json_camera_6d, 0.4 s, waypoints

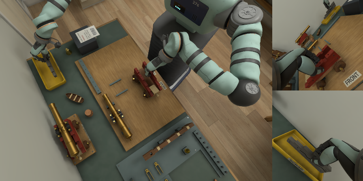R -463 -161 760, -6 35 94, -85 47 -23, 8, tips 14 28 105, 19 48 106, 3 49 105. L 70 -89 729, -3 34 94, 84 -50 20, 8, tips 13 -28 105, 18 -48 105, 3 -49 105. Base. Camera 770, 4 -32 -95
{"right": {"position": [-0.463, -0.161, 0.760], "rotation": [0.518, 0.812, -0.269, -0.854, 0.469, -0.226], "gripper": 0.008, "thumb": [0.014, 0.028, 0.105], "index": [0.019, 0.048, 0.106], "middle": [0.003, 0.049, 0.105]}, "left": {"position": [0.070, -0.089, 0.729], "rotation": [-0.540, -0.798, 0.268, 0.841, -0.502, 0.203], "gripper": 0.008, "thumb": [0.013, -0.028, 0.105], "index": [0.018, -0.048, 0.105], "middle": [0.003, -0.049, 0.105]}, "base": [0.000, 0.000, 0.000]}

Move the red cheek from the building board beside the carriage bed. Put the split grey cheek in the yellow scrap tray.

{"right": {"position": [-0.465, -0.155, 0.772], "rotation": [0.540, 0.793, -0.281, -0.841, 0.493, -0.225], "gripper": 0.000, "thumb": [0.015, 0.040, 0.101], "index": [0.017, 0.039, 0.103], "middle": [0.003, 0.047, 0.104]}, "left": {"position": [0.067, -0.087, 0.730], "rotation": [-0.547, -0.801, 0.243, 0.836, -0.509, 0.204], "gripper": 0.000, "thumb": [0.014, -0.040, 0.101], "index": [0.017, -0.042, 0.103], "middle": [0.003, -0.045, 0.103]}, "base": [0.000, 0.000, 0.000]}
